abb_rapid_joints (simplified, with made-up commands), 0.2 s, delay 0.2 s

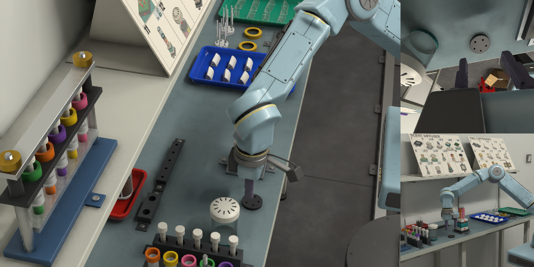R joints -28 45 34 81 -46 73 48, 456 436 63, -1 0 -100, -4 -100 0, 56. Torso joints 399. Camera 310 1399 1001, 19 -75 -63, -97 -25 0
MoveAbsJ [-28.3,44.7,33.5,81.2,-45.9,73.0,48.3], v10, fine, tool0;
g_MoveTo 56.1;
Set_torso [399.2];

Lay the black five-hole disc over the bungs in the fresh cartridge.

MoveAbsJ [-28.4,46.6,32.9,83.7,-46.3,67.7,49.3], v50, fine, tool0;
